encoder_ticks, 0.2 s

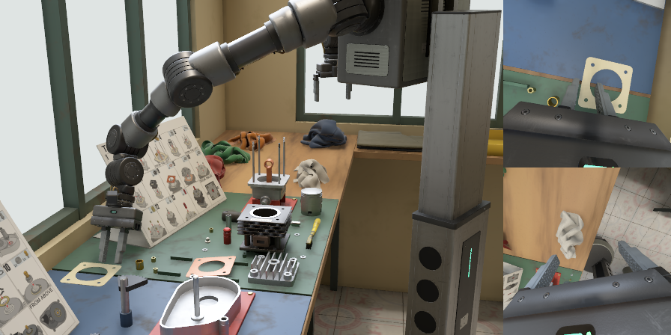R joints 106 40 -124 110 -64 4 7, 490 -310 1089, 0 0 -100, -50 -86 0, 110. L joints 60 46 -120 39 -57 -4 37, 396 698 845, -25 44 -87, 87 49 0, 30. Torso joints 922. Base. Camera -723 1390 1435, 66 -70 -28, -73 -69 -1
3255,2503,633,3298,1322,2090,2129,110,2736,2566,688,2496,1399,2008,2464,30,922,0,0,2048

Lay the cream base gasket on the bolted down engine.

3255,2504,633,3298,1322,2090,2129,110,2700,2541,682,2424,1427,2044,2443,30,922,0,0,2048
